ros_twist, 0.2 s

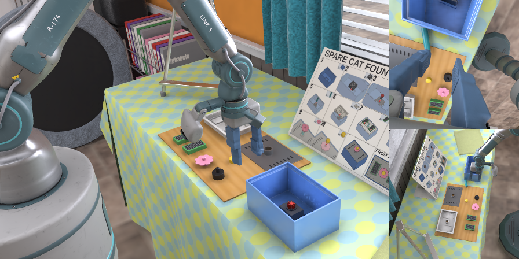R 522 -78 126, -2 0 -100, -100 4 2, 48. Camera 42 -838 726, 38 79 -49, 86 -49 -13

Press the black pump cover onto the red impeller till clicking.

twist: {linear: {x: -0.051, y: 0.211, z: -0.052}, angular: {x: 0.00, y: -0.06, z: 0.00}}
gripper: {position: 0.048}
